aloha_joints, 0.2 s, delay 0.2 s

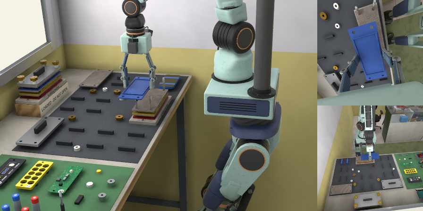R joints -51 10 -45 133 11 40 -93, 359 55 133, 1 1 -100, -100 -2 -1, 83. Torso joints 393. Base. Camera -194 1584 776, 27 -87 -41, -96 -28 -5
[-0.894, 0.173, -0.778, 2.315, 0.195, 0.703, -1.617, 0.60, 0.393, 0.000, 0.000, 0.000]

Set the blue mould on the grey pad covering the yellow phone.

[-0.794, 0.114, -0.829, 2.398, 0.132, 0.666, -1.726, 0.53, 0.393, 0.000, 0.000, 0.000]
